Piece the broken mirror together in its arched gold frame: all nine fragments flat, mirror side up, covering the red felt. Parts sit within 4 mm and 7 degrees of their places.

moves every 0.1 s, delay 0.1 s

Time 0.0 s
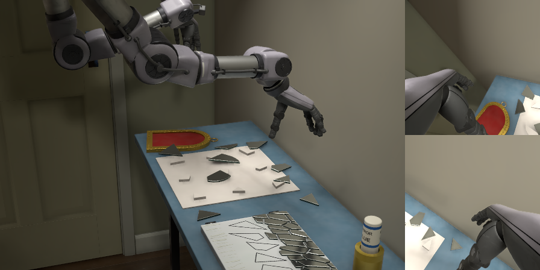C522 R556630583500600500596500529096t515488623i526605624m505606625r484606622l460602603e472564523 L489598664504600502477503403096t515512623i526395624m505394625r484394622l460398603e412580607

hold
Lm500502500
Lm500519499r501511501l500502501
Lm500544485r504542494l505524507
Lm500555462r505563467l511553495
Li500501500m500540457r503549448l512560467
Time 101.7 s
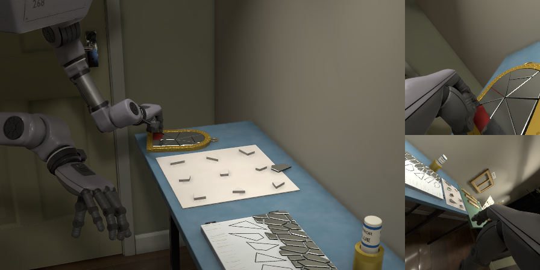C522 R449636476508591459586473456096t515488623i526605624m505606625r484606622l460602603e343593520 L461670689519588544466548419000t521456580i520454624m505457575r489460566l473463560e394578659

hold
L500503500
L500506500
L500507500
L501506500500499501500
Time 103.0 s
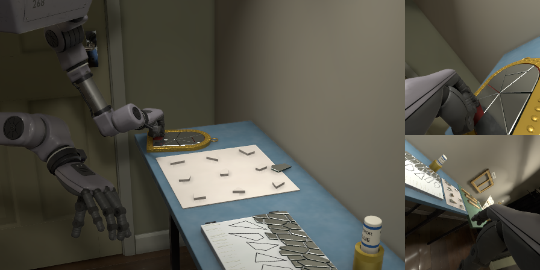C522 R449636476508591459586473456096t515488623i526605624m505606625r484606622l460602603e343593520 L462674689518588544466548419000t521456580i520454624m505457575r489460566l473463560e396580658

L498486500
L499482500
L500481501
L500483500
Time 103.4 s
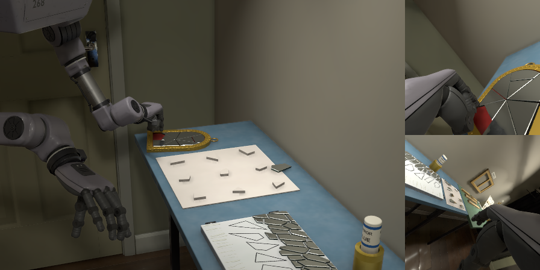C522 R449636476508591459586473456096t515488623i526605624m505606625r484606622l460602603e343593520 L461668689518588544466548419000t521456580i520454624m505457575r489460566l473463560e394577660

L500489500
hold
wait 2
Lt500500507i501490503
Lt498508528i503471505
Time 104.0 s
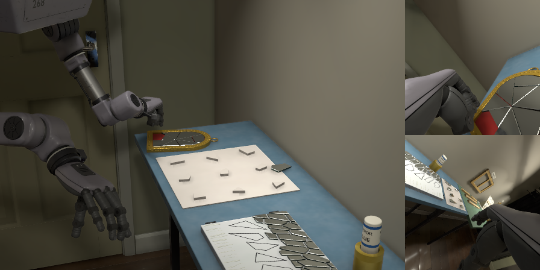C522 R449636476508591459586473456096t515488623i526605624m505606625r484606622l460602603e343593520 L461664689518588544466548419000t521456580i520454624m505457575r489460566l473463560e392574662

Lt495531542i504454503
Lt495549534i504456499
Lt496547514i503467495
Lt499527501
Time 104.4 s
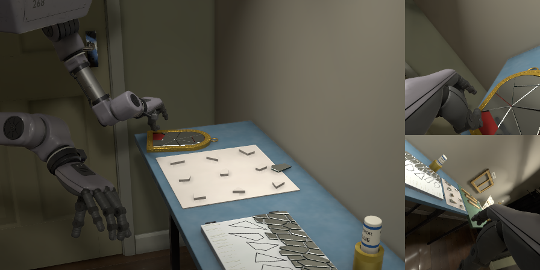C522 R449636476508591459586473456096t515488623i526605624m505606625r484606622l460602603e343593520 L461664689518588544466548419035t517483623i524411629m505457575r489460566l473463560e392574662

Lt500511498
Lt500504499
Lt499499500i500497499
L501498498499501500500t500493501i500501500
L502494496t500489501i500504499
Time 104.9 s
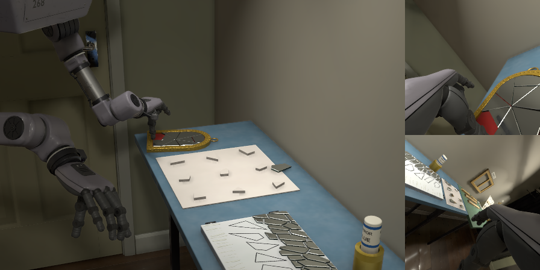C522 R449636476508591459586473456096t515488623i526605624m505606625r484606622l460602603e343593520 L461664689518588544466548419068t515511623i525400626m505457575r489460566l473463560e392574662

L510494491498505503500t500488500i499507499
L523498485496511508500t500489496i500506499
L536502479494517511500t500489491i499507497
L543503475493520512500t500490487i499508493
